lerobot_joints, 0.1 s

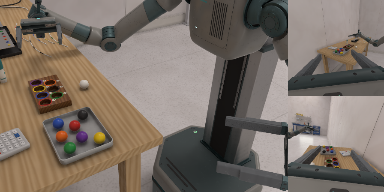R joints 36 30 7 82 108 -90 121, 674 -282 177, 25 97 -7, 97 -25 2, 128. L joints -10 41 44 112 120 -75 133, 470 441 172, 62 -78 -7, -78 -62 8, 128. Torso joints 608. Camera 868 734 608, -44 -70 -57, -85 53 1
{"right_j1.pos": 36.2, "right_j2.pos": 30.1, "right_j3.pos": 6.7, "right_j4.pos": 81.7, "right_j5.pos": 108.3, "right_j6.pos": -89.8, "right_j7.pos": 120.7, "right_grip.pos": 100, "left_j1.pos": -9.9, "left_j2.pos": 40.9, "left_j3.pos": 43.8, "left_j4.pos": 112.2, "left_j5.pos": 119.9, "left_j6.pos": -75.1, "left_j7.pos": 132.9, "left_grip.pos": 100, "t1.pos": 608.3}

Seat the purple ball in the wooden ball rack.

{"right_j1.pos": 36.5, "right_j2.pos": 28.6, "right_j3.pos": 8.9, "right_j4.pos": 82.0, "right_j5.pos": 106.0, "right_j6.pos": -91.8, "right_j7.pos": 93.4, "right_grip.pos": 100, "left_j1.pos": -9.9, "left_j2.pos": 40.9, "left_j3.pos": 43.7, "left_j4.pos": 112.3, "left_j5.pos": 119.8, "left_j6.pos": -75.0, "left_j7.pos": 132.9, "left_grip.pos": 100, "t1.pos": 608.3}
